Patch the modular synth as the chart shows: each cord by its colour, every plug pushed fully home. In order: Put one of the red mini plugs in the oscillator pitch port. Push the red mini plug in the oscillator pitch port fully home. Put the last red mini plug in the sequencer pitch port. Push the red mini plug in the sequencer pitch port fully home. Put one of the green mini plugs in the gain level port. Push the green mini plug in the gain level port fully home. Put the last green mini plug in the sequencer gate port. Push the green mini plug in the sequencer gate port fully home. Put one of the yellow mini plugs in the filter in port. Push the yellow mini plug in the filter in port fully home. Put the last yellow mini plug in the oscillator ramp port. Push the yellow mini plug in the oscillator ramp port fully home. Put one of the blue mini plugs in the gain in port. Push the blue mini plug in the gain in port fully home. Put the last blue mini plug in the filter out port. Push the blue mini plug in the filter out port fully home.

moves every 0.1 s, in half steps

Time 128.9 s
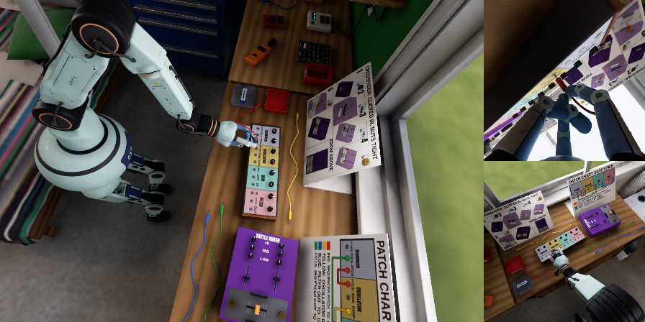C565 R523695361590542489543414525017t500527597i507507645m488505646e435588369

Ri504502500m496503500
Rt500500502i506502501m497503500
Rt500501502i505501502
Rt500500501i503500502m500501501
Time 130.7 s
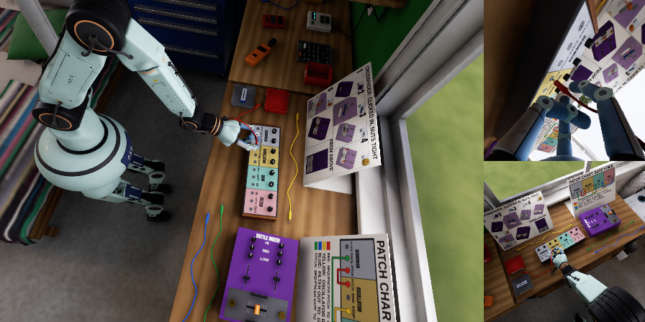C565 R525696361587549489548413494025t500528603i515509647m485509646e433586369

hold
hold
Ri491494499m509494499
hold
hold
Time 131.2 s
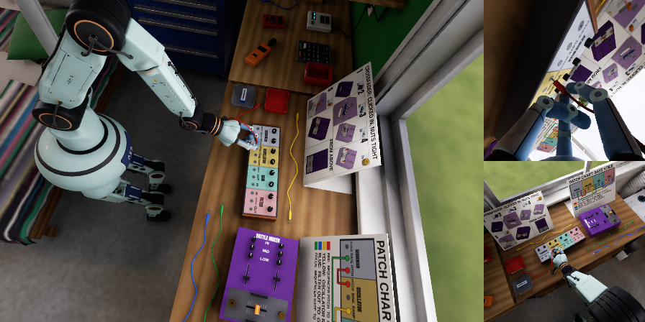C565 R525695361587548489548412494018t500528602i510505647m490505647e433586369

Ri492496498m508496498
Ri488495495m512494496
Ri484493492m515493493
Ri481492489m518492490
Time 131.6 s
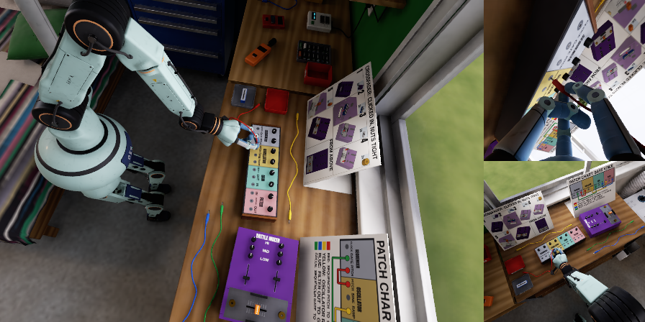C565 R525695361587548489548412494016t500528603i509504648m491504648e433586369

Rt500500498i479493487m520492487
Ri478494487m521494487
hold
hold
hold
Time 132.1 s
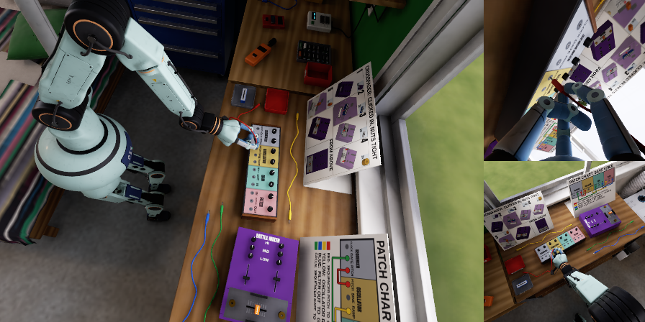C565 R525695361587548489548412494014t500528601i509503647m492503647e433586369

R500510500
R502514501
R502516501
R500516500
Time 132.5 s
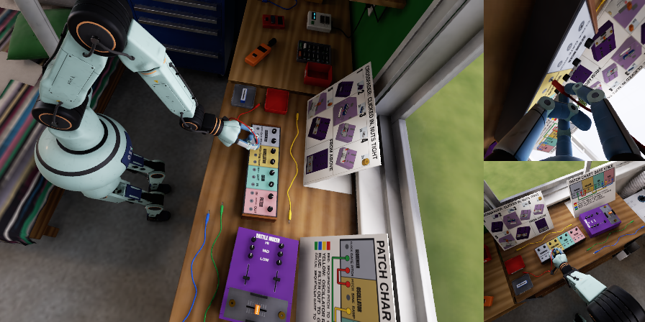C565 R525696361587548489547412495015t500528601i508504647m491504647e434587369

R498518499
R498520499
R500522500i496496497m507496496
R500522500i494493494m509494493
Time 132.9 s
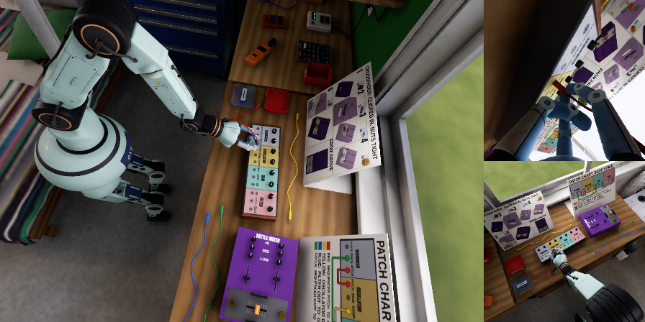C565 R525698361587548489547412495018t500528601i509507648m491507648e436588369

Rt500500501i491491492m512491491
Ri487488490m514488489
Rt500500502i485486489m516486488
Ri485486490m515486489
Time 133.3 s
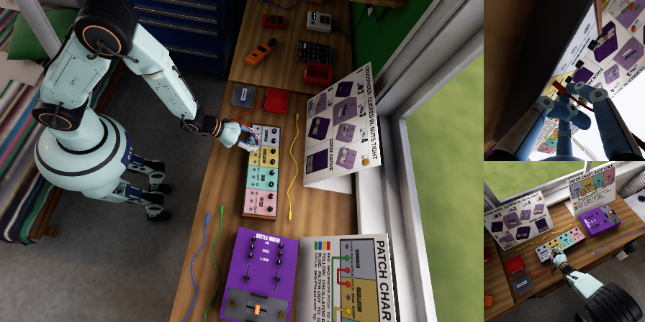C565 R526698361587547489547412494017t500528602i510505646m491505646e436589369

Ri506504500m494504500
Ri509507500m491507500
Rt500500499i508507499m492507499
Rt500500498i507505499m493505499
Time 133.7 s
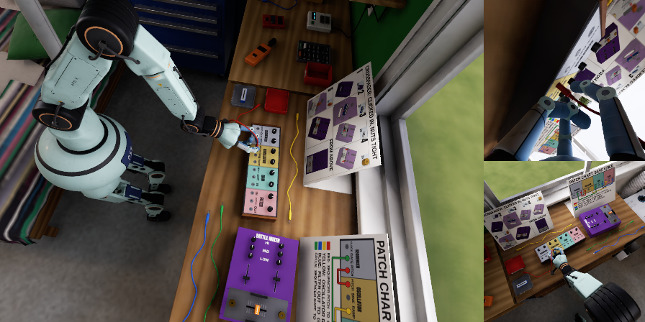C565 R525700361587548489548412494028t500528603i516510646m485511646e437589369

Ri501500500m499500500
Ri498497501m502497501
Rt500500501i496497501
hold
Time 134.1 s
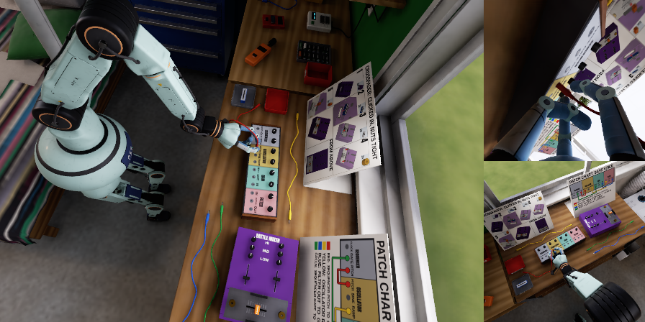C565 R525700361587548489548413494028t500528601i517510646m484510646e437589369

hold
hold
R474500502
R449498505
R440494508
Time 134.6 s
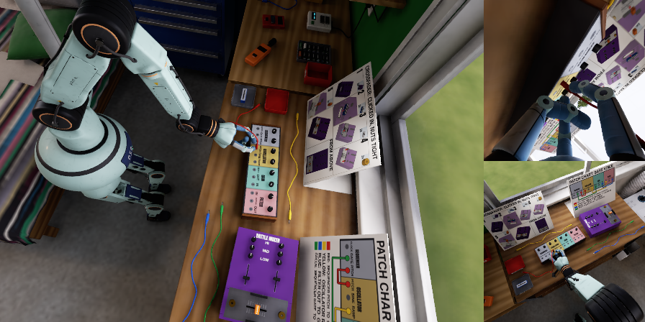C565 R520700361587548489548413494026t500528602i515509646m485509646e435587369

R440494508
R441486509
R442474508502500501500
R451462506509504501500
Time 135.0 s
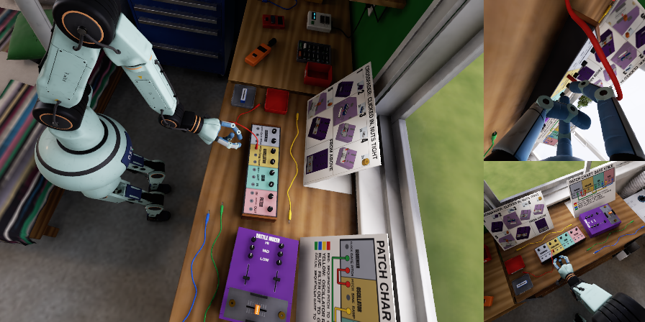C565 R508697363587549489548413494026t500528602i515509646m485509646e428582370

R458452509521512502500
R474454521542520506500
R487460537561528509500
R505476551568532513500
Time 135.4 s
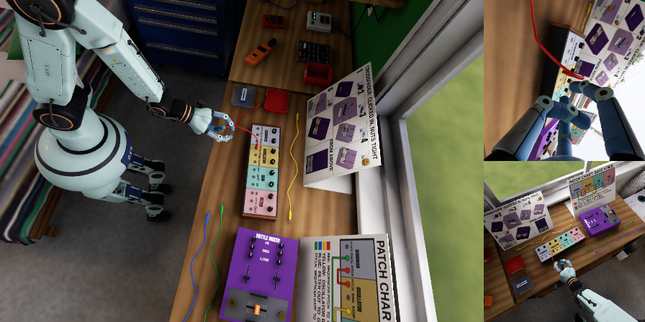C565 R500686368584554493548421462026t500528602i515509646m485509646e412573371

R519492558568534516500
R527502561566536520500
R527504561564536523500
R527506561562538526500
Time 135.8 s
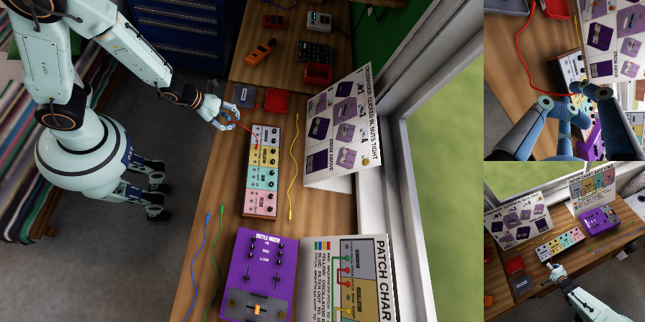C565 R504686382574567502539458418026t500528602i515509646m485509646e410572373

R526506558559542527500
R526508558555544529500
R525508560554544531500
R525508557548542529500
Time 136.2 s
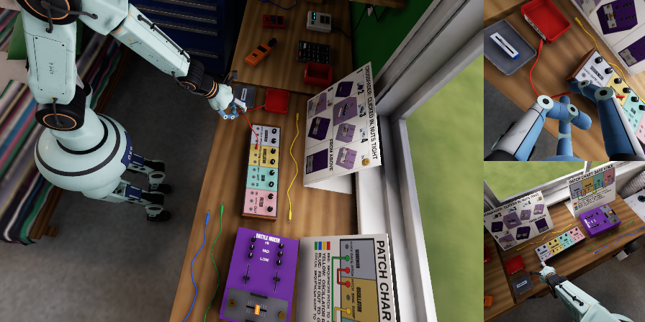C565 R510689395560579511512505401026t500528602i515509646m485509646e415574375

R524508551539538528500
R524508551537542531500
R523512553536548536500
R523518553535548537500
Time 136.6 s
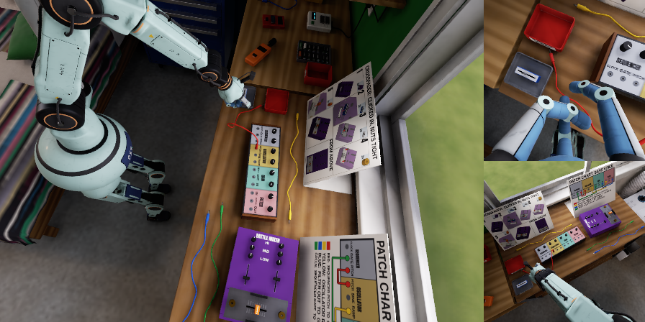C565 R514691407544588519475532409026t500528602i515509646m485509646e423579379

R523524549532548538500
R521536540527546535500
R516546530519538529500
R512548518511524519500
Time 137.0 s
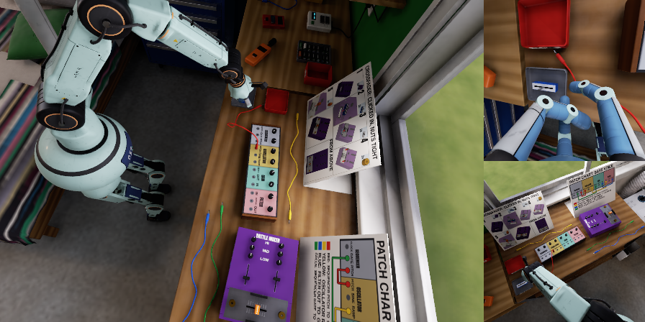C565 R518698415529592524441537428026t500528602i515509646m485509646e434588382

R506548509
R502536504
hold
hold
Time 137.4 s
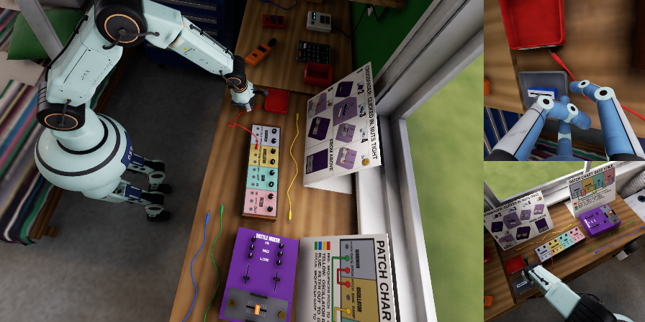C565 R519706417525593525434536434026t500528602i515509646m485509646e438592383

R500498500500500500500
hold
hold
hold
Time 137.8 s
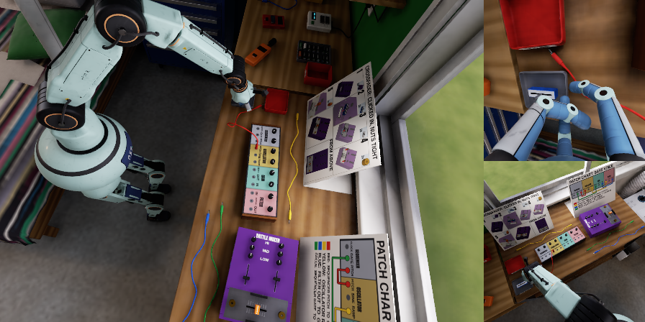C565 R519706417525593525434536434026t500528602i515509646m485509646e438592383

hold
R520504506497510508500
R541508515496520514500
R547510516495522516500
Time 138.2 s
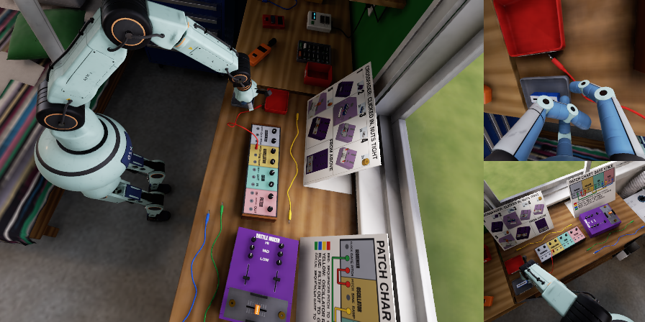C565 R523707419522595522428531438026t500528602i515509646m485509646e442596385

R545508515493522514500
R540508512493520514500
R537508513494518513500
R534510513496514509500
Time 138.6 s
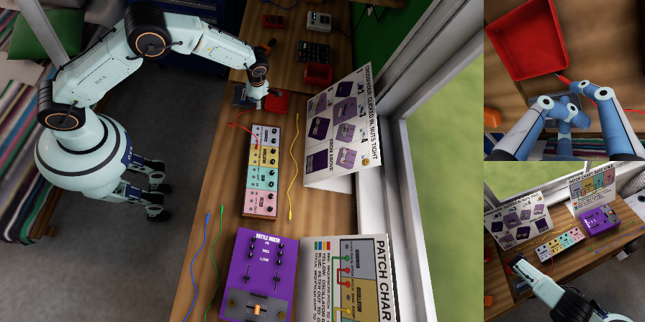C565 R532709421514598515416519449026t500528602i515509646m485509646e449608389

R528514511497510508500
R517520507498506503500
R511522502
R504520501
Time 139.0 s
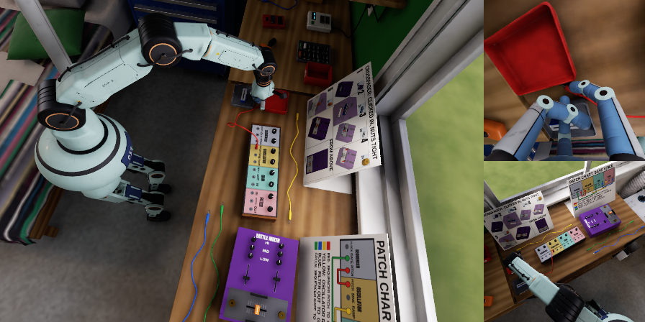C565 R536712423511599513413515453026t500528602i515509646m485509646e453616391

R500518500
R500510500
hold
hold
hold
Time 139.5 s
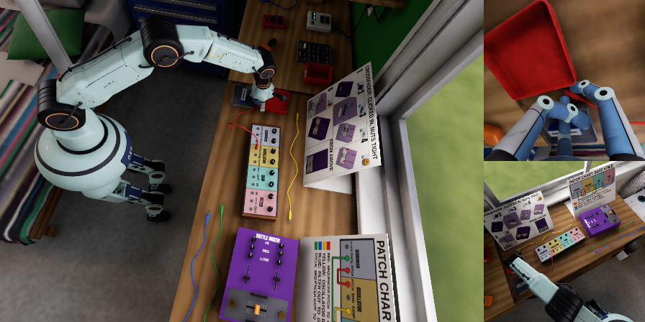C565 R536715423511599513413516453026t500528602i515509646m485509646e454617391

hold
hold
hold
Ri497498500m503498500
hold
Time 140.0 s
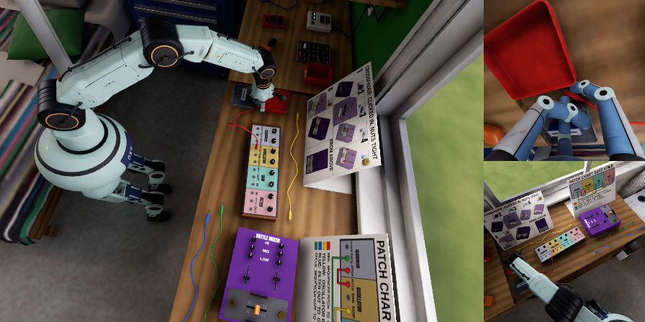C565 R536715423511599513413516453025t500528602i514509646m485509646e454617391

Ri497498500m503498500
Ri496498500m503498500
Ri496498500m503498500
Ri497498500m503498500
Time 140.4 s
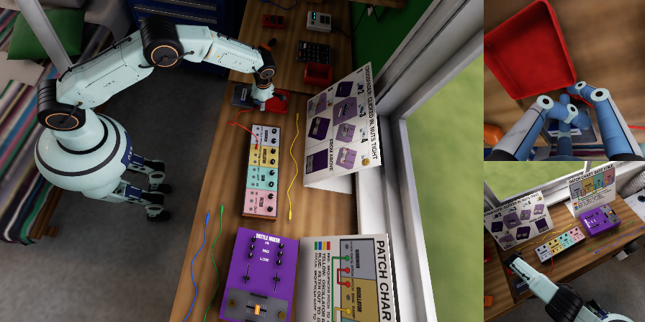C565 R536715423511599513413516453020t500528602i511507647m489507646e454617391

Rm503498500
Rt500499498i497498500m504498500
Rt500499499i496498500
Rt500499498i495498499m505498499
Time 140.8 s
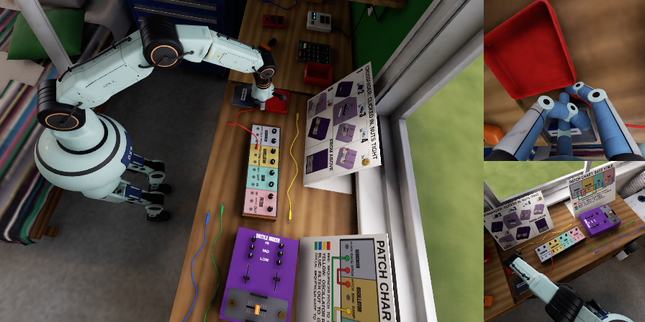C565 R536715423511599513413516453016t500527600i509504648m490505648e454617391

Ri494498498
Rt500500499i495500497m507499497
R500502500t500501500i497501498m506500497
R499498494
R496492488
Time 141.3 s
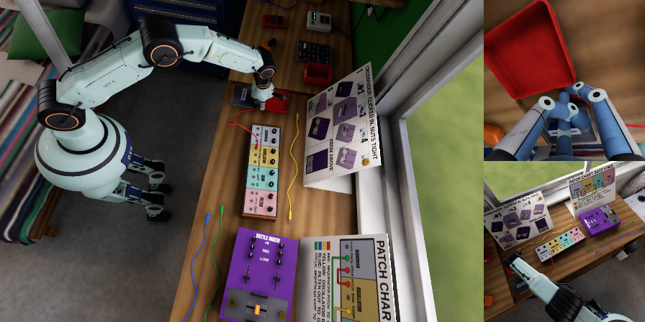C565 R536715423511599513413516453015t500528600i509505647m492505647e454616391

R493492481500498500500
R491494477498496499500
R487496472497492498500
R485496468495486497500
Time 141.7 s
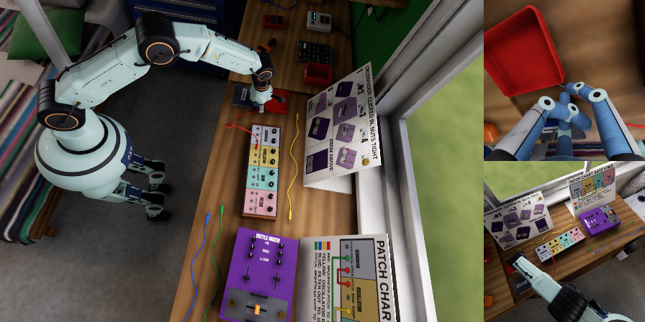C565 R535714418512599512414516451016t500528600i510505647m492505647e452612389

R479500470495484497500
R475502476495486497500
R479508484497490498500
R487510491
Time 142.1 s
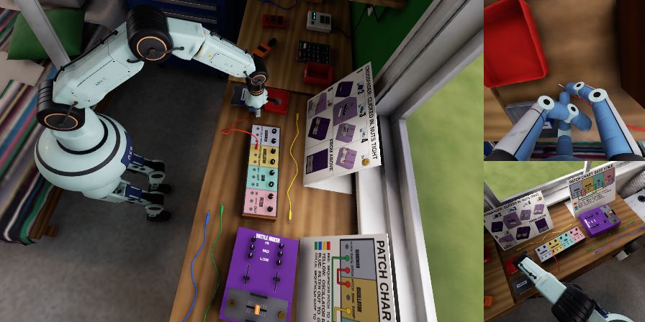C565 R530714412513599510421517441016t500528600i510505647m492505647e449607387

R493508496
R497502498499500502500
R498502499
hold
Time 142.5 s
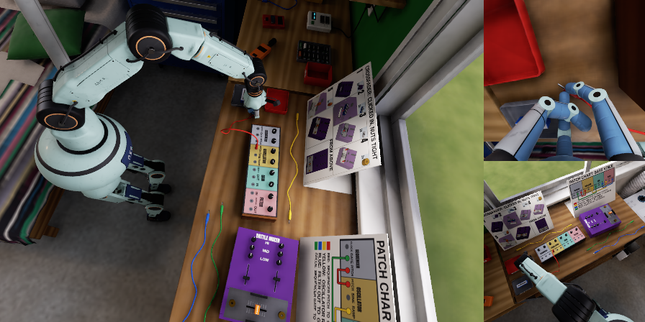C565 R529715411513599510421516440016t500528600i510505647m492504647e449607386

Rt500499499i504502500m496502500
hold
hold
Ri504503500m496502500
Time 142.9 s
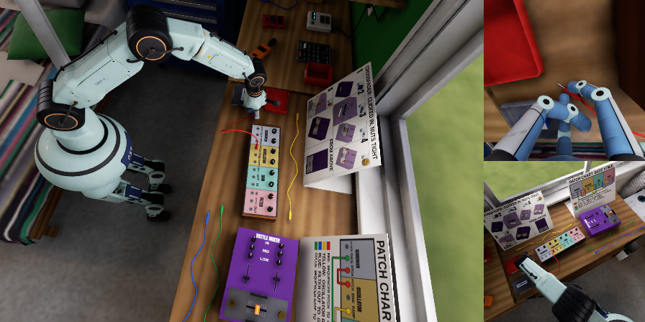C565 R529715411513599510421516440020t500527599i513506647m489506646e449607386

Rt500500501m496503500
Rm497502500
Ri500501500
Rt500500498
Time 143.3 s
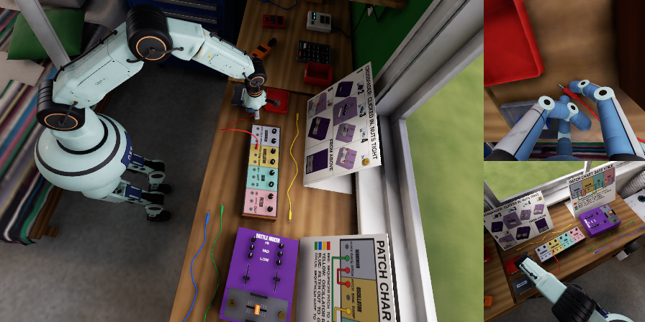C565 R529715411513599510421516440025t500527598i515509647m485508646e449607386

hold
hold
R493498496504504493500
R486498493510508485500
R482498491511510483500t500500501
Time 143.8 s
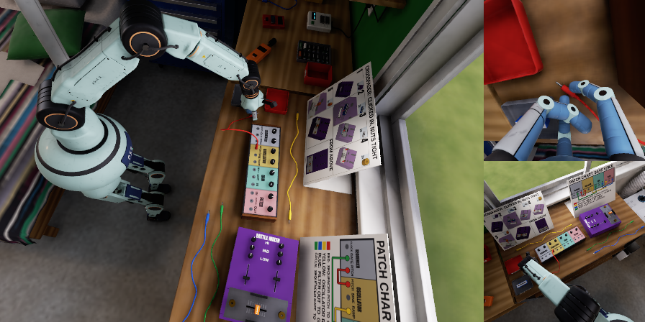C565 R527715411520597513420524444025t500527598i515509647m485508646e447603385

R484500492510510485500
R487502494512508486500t500500502
R487504494509508489500
R492504495504504493500t500501502
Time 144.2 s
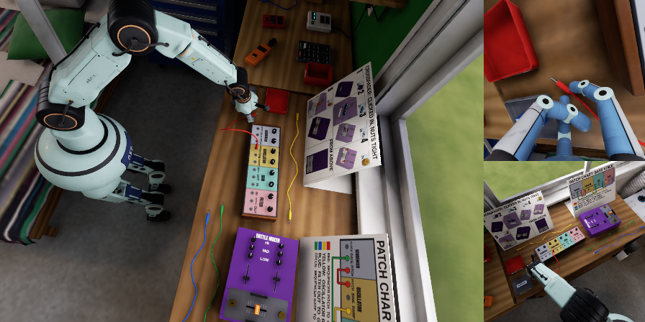C565 R525715409529594518420535451025t500527599i515509647m485508646e443598383

Rt500501502
Rt500501502i501500500
hold
Rt500500501m499501501
Ri501501501m498502501
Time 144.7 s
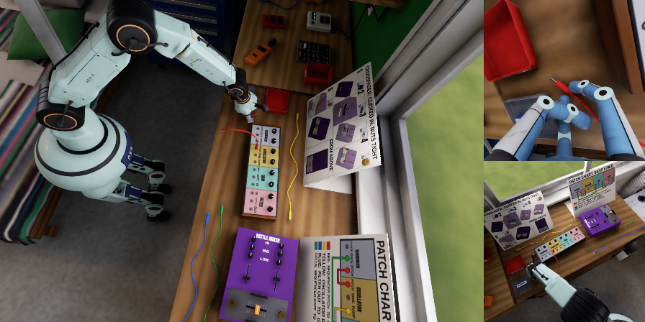C565 R524715409530593519420536452025t500529602i515508646m486508646e443597383

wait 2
Ri496498500m504498500
hold
Ri497499500
R502500501i498499500
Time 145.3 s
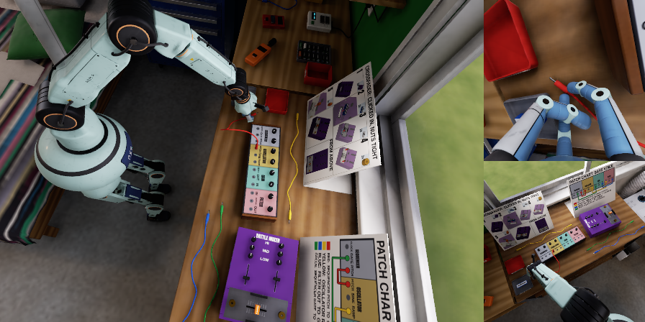C565 R524715409530593518420536451021t500528602i512507647m488507647e443597383

Ri498499500
hold
Rm501500500
Rt500500498i498499500
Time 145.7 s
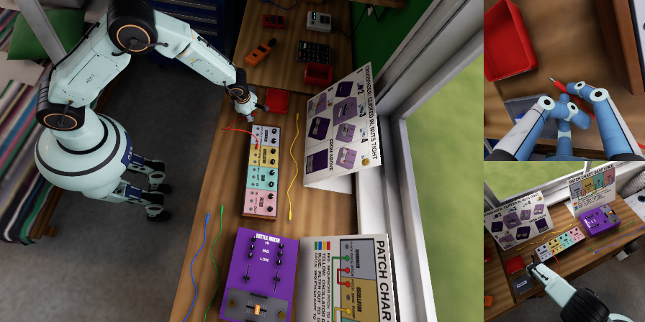C565 R524715409530593518420536451019t500528603i510506647m489506647e443597383

Rt500499499
Ri498499500
Rt500499499i498499500m502499500
Ri497499500
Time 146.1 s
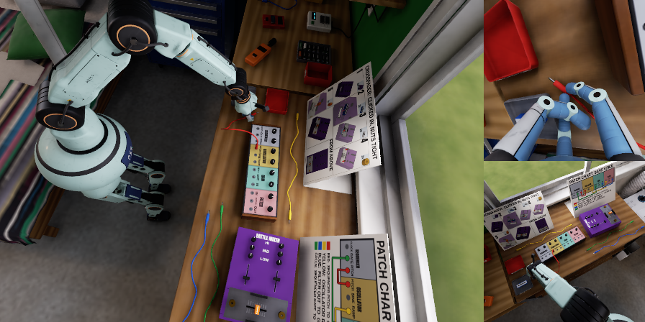C565 R524715409530593518420536452018t500527601i510505647m489506647e443597383

Rt500500498m503499500
R500500500
R500498500
Rt500500501
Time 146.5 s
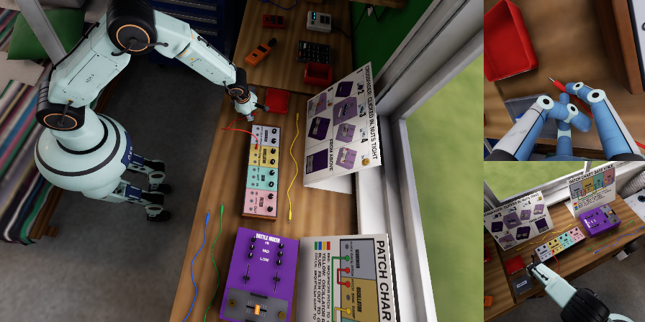C565 R524715409530593518420536452017t500527599i509505648m490506648e443597383

hold
Rm502500500
hold
Rt500499498i496498497m507496496
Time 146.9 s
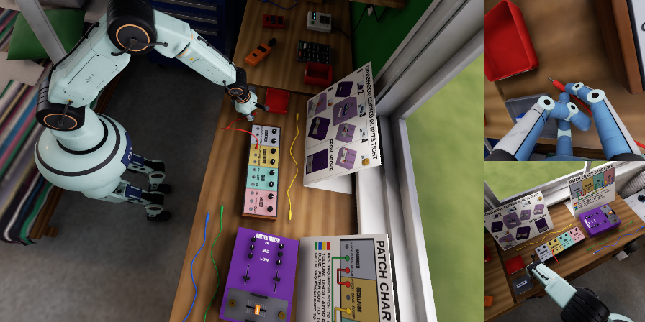C565 R524715409530593519420536452016t500527600i508505648m490506648e443597383

Rm508495496
Ri494497497m507496496
Rt500500499i493497496
Ri491498496
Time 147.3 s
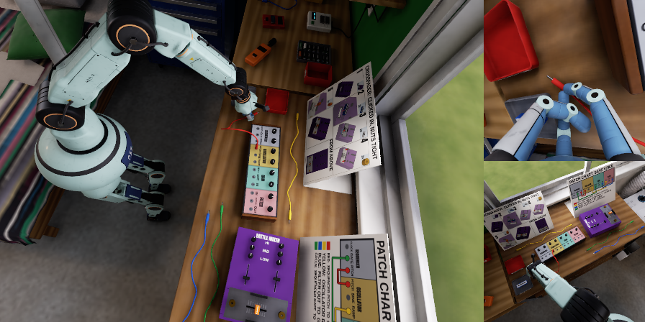C565 R524715409530593518420536452011t500527598i507502646m493502646e443597383

Rt500501500i491499495
hold
hold
hold
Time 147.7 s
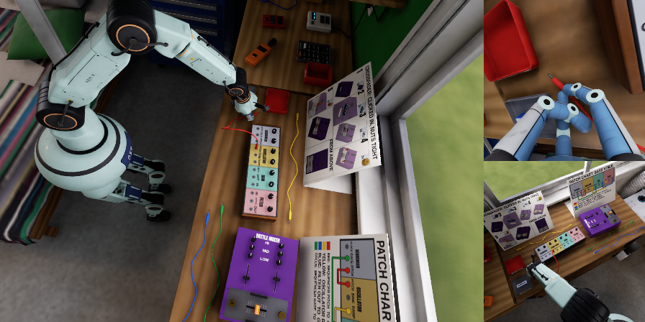C565 R524715409530593518420536452011t500527598i506502645m492501646e443597383

hold
hold
hold
R500492500
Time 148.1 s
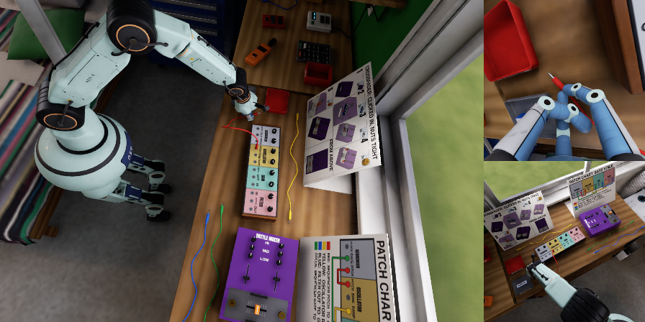C565 R524715409530593519420536452012t500528598i506502645m492501646e443597383

R498484499
R494476494
R492472487
R486466481
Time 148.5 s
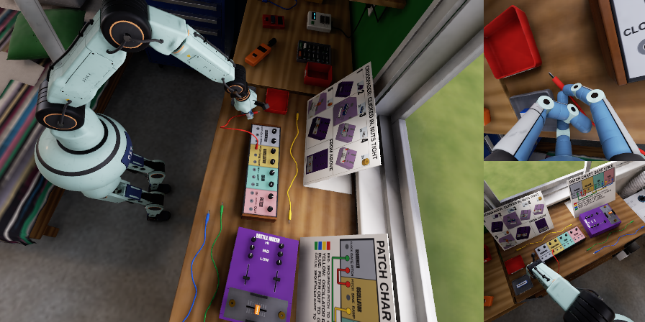C565 R523710408531593519420536451012t500528598i505502645m492501646e440594382

R482464476
R488476482
hold
hold
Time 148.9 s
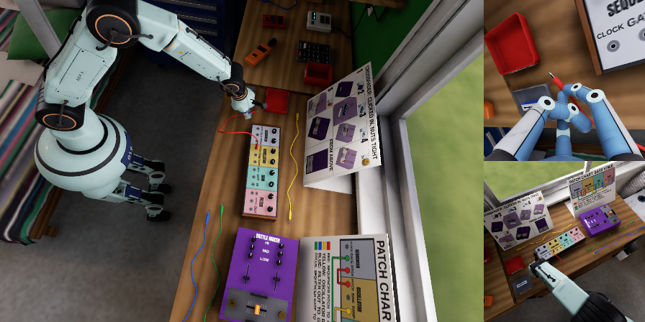C565 R521705404531593519420536452011t500528598i505503645m492501646e437590379

hold
hold
R490490489488476485500
R482482476475450469500
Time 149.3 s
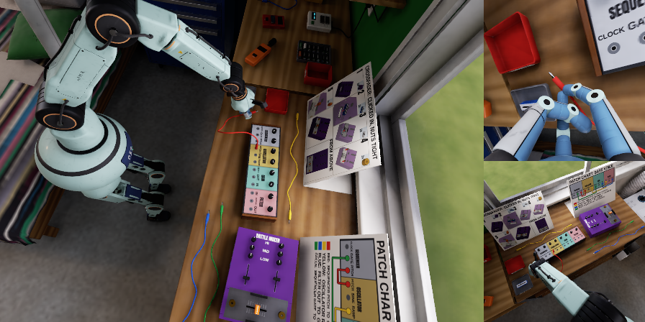C565 R520704403533593518426537444012t500528598i505503645m492501646e435589379

R480478472468442465500
R480480472464442467500
R480480472462444468500
R484482473462448470500
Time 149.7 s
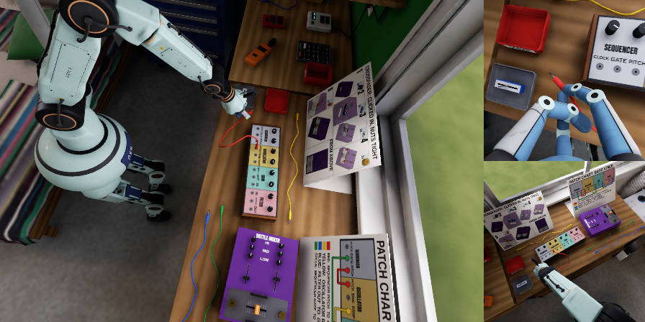C565 R516700397550585512467532411011t500527598i505503645m492501646e427582378

R489486481471460479500
R493492486480478487500
R496496488485486490500
R497494491484486492500
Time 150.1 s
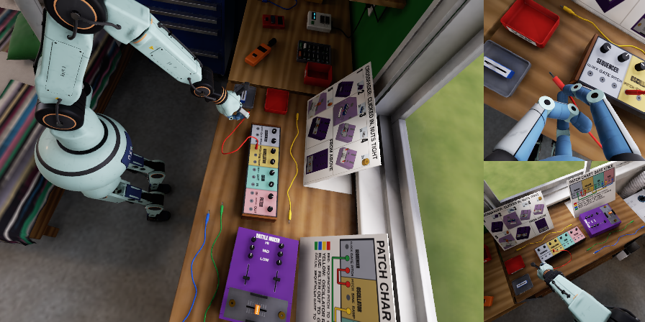C565 R515697393559580510492518402012t500528598i505503645m492501646e424580376

R495494489484486492500
R495494489485486490500
R494494487479480488500
R493488478463466480500
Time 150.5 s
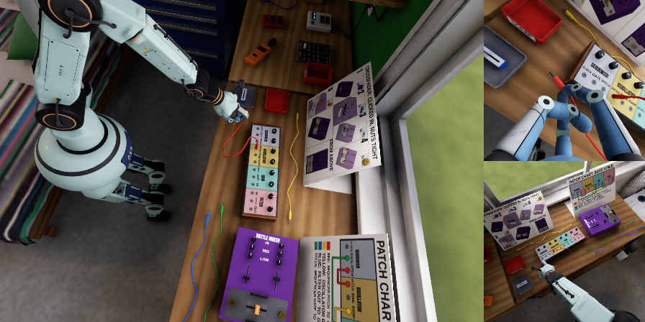C565 R514695391564577507506505400012t500528598i505503645m492501646e422578376

R491484470450458474500
R491482466444456473500
R494484465440458475500
R499486466439460477500
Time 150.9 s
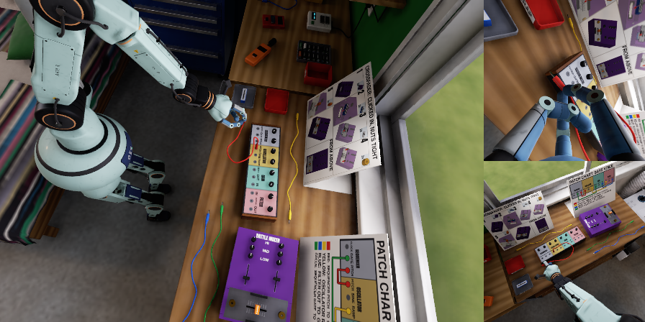C565 R513691383576565501534461414011t500528598i505503645m492501646e419577375

R501486465436462477500
R506488466433466478500
R510490466432468479500
R516494468431472481500
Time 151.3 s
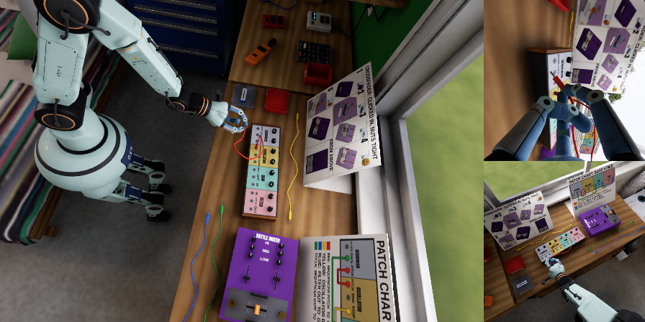C565 R514689376585552495542425449012t500528598i505503645m492501646e422578374

R523500472431474481500
R529506478436478484500
R534510481448484488500
R537514488473492494500
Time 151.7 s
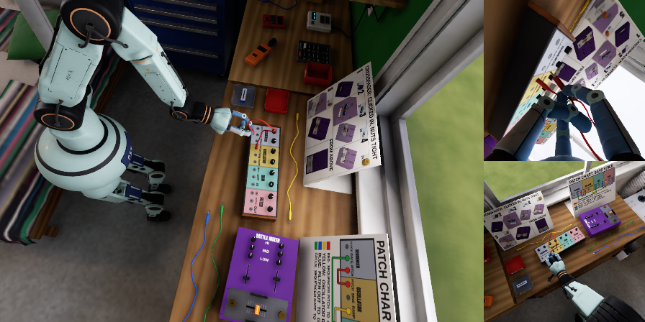C565 R520689370593536489536407504011t500527598i505503645m492501646e431585374

R530514494
R516508498
hold
hold
